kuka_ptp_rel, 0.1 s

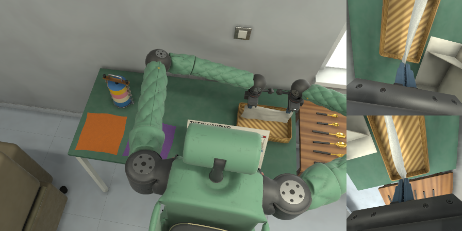R joints 93 59 -116 110 -98 67 -38, 700 -355 218, 1 1 -100, 100 0 1, 2. L joints 87 12 -108 96 84 -72 -5, 698 -151 218, 0 0 -100, -100 -1 0, 2. Torso joints 881. Base. Camera -269 18 1672, 49 14 -86, 20 -98 -5

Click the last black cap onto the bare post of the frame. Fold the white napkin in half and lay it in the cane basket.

R: PTP_REL {A1 -0.14, A2 0.07, A3 -0.06, A4 0.09, A5 -0.19, A6 -0.12, A7 0.08}
R: GRIP(5.0)
L: PTP_REL {A1 -0.11, A2 -0.03, A3 -0.07, A4 0.08, A5 -0.16, A6 0.07, A7 0.17}
L: GRIP(5.3)
